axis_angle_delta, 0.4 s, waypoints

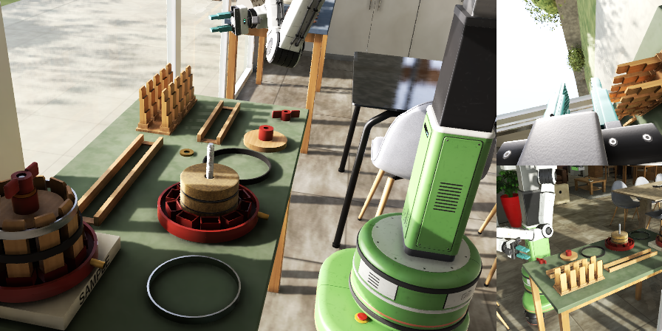R 725 -336 251, 86 50 -11, -10 -6 -99, 33. Base. Camera 290 1507 692, 13 -88 -47, -98 -18 7

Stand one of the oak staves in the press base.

position: 5.3 2.1 -5.1; rotation: -0.39 0.91 -0.12 26.8
base: 0.0 0.0 0.0
